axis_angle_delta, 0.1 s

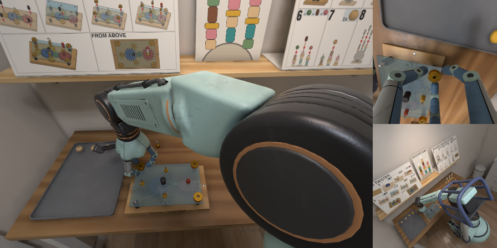R 415 343 60, 0 -1 -100, 95 -30 1, 35, tips 0 -25 146, 22 13 146, -22 13 146. Base. Head -3 42. Camera 105 206 518, 74 -4 -67, -5 -100 0

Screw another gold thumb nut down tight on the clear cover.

rotation: 0.00 0.00 1.00 29.5; index: 0.0 0.0 0.0; middle: 0.0 0.0 0.0
base: 0.0 0.0 0.0
